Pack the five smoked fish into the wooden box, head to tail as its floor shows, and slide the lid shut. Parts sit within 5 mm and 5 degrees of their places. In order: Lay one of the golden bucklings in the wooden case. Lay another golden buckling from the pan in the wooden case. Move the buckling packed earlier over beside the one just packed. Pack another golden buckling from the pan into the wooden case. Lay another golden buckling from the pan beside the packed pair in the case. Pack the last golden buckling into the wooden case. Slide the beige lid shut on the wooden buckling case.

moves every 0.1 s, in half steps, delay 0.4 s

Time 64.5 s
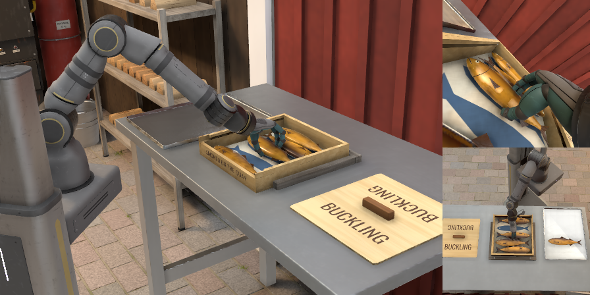C524 R525660605524595517582470548043t514511604i518566605m503567605e432575585

R497498500500494500500
R497498498500494500500
R497498498500494500500t500507500i500495500m500498500
Rt500502500i500498500m500499500
Rt501500500i500501500m500501500
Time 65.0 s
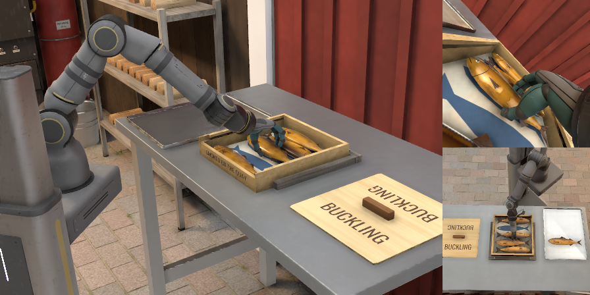C524 R525660605524595517582470548043t514511604i518566605m503567605e432575585

Rt501499500i500502500m500501500
Rt501499500i500502500m500502500
Rt500499500
R499496502
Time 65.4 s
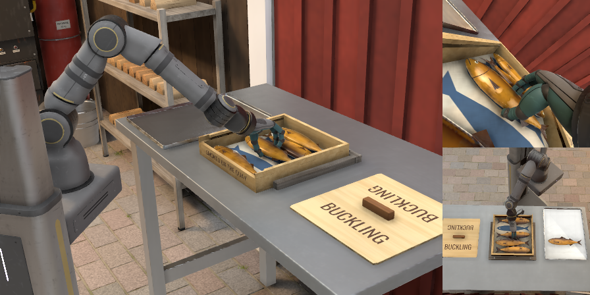C524 R525660605524595518581470551044t513510605i518566606m503567606e432575584

R499478502
R499454502
R495430509t500501500i500501500
R490420523499500502500t500498500i500504500m500504500
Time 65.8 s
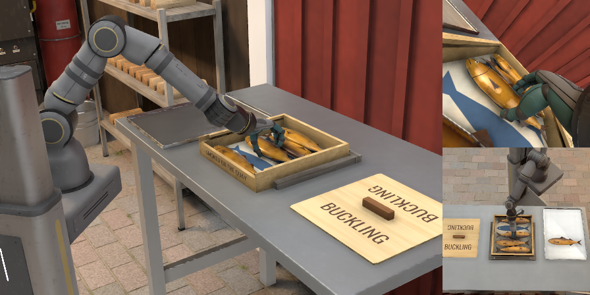C524 R525660605524595518580470552048t513508605i518569606m503569606e432575584

R479432554496502505500t499497500i500505500m500505500
R465454584494502508500
R454478616493502510500
R448492629491502511500t500499500
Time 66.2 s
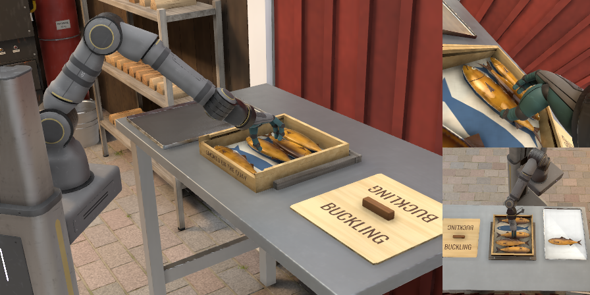C524 R524654605524595518580470552049t513508605i518569606m503569606e429573585

R444500636491502511500
R442502637491502511500
R442504637491502511500
R444504639490504513500
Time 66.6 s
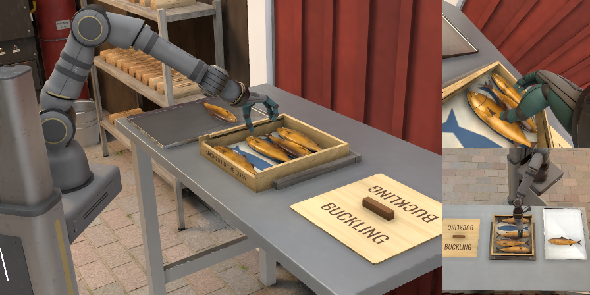C524 R520645617520597516582474551056t513505605i518574606m503574606e422569588

R444504639490504513500
R443504640490504513500
R441506639493502512500
R442508637493502512500
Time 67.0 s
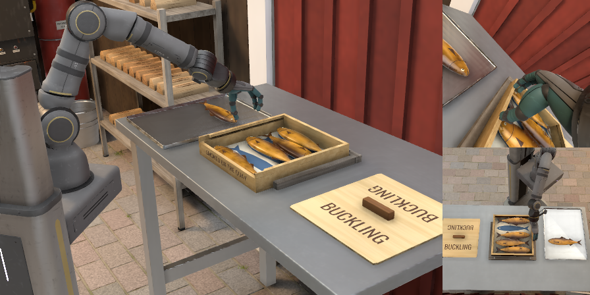C524 R510645639514598510584483552056t513505605i518574606m503574606e417568597

R447518628493502512500
R453530613493502510500
R466538580495502506500e486544560
R479540547
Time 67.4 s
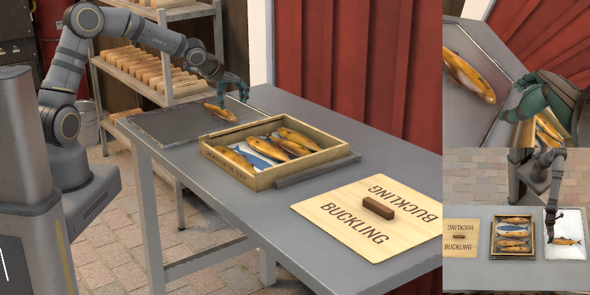C524 R500646662507600505586492551056t513505605i518574606m503574606e411571612

R490528520
R497516508
hold
hold
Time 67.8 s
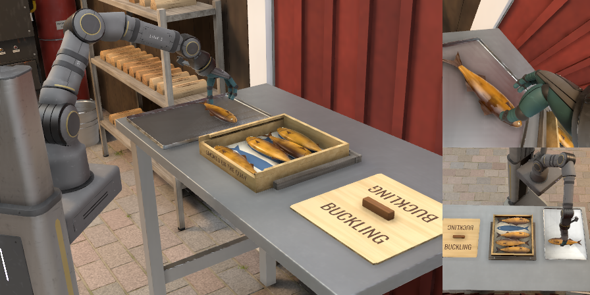C524 R492650681501600500586499550057t513505605i518574606m503574606e408579624

hold
hold
hold
hold
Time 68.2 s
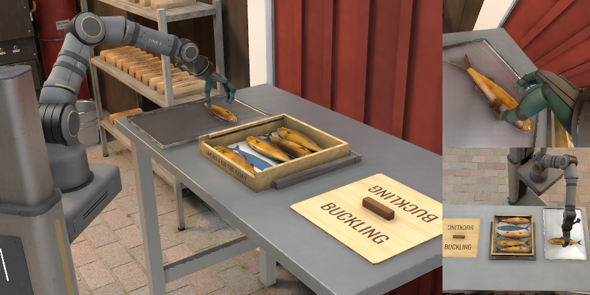C524 R491654683501600500587499550057t513505605i518574606m503574606e407581627

R501498498
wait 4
R501516498499504502500
R502532497499506502500
R504542498
R504540498
R501526498
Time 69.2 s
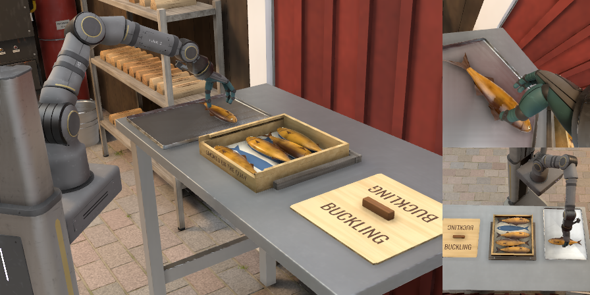C524 R491654683501600500587499550057t513505605i518574606m503574606e408581627

R500514500
hold
Rt500502500i500499500m500497500
Rt500505500i500497500m500495500
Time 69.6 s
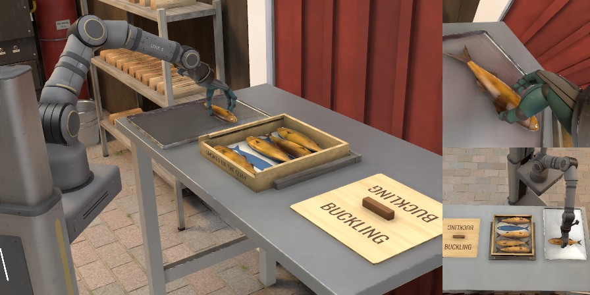C524 R492660683500600500588500548057t513505605i518574606m503574606e408583629

Rm500495500
Rt500504500i500497500m500495500
Rt500504500i500496500m500495500
Rt500499500m500500499
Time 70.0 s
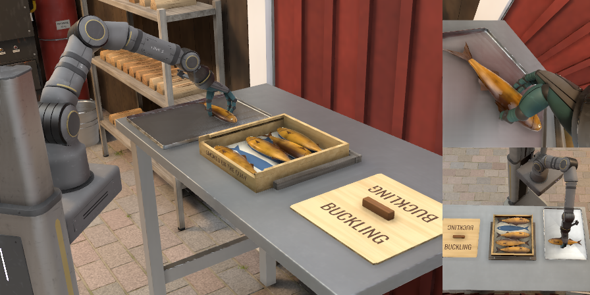C524 R491661683500600500588500548055t513506605i518573606m503573606e409584629

Ri500496500
Ri500495500
Rt500504500i500498500m500498500
Rt500510499i500497499m500496500
R501496498t501512499i500496499m500496500
R501480498
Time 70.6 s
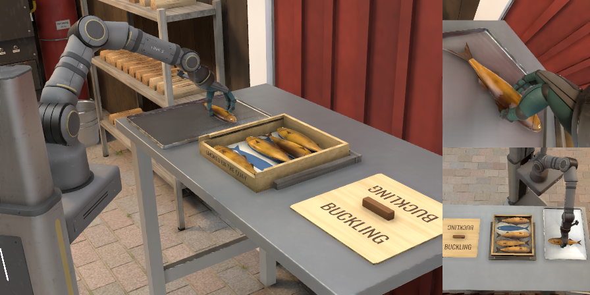C524 R491661683500600500588500548048t513508605i518568606m503569605e409584629

R501464498t501510499i499493499m500495499
R500454500
R500454500
R500468500
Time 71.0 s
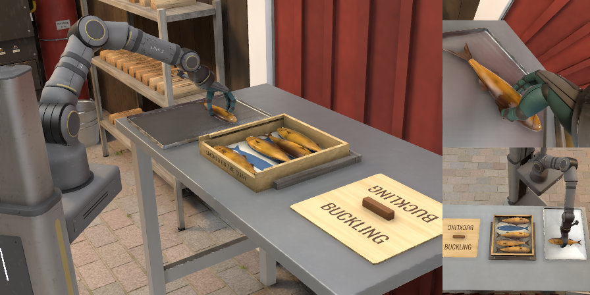C524 R491661683500600500588500548045t513510604i518567605m503568605e409584629

hold
hold
hold
R502478497
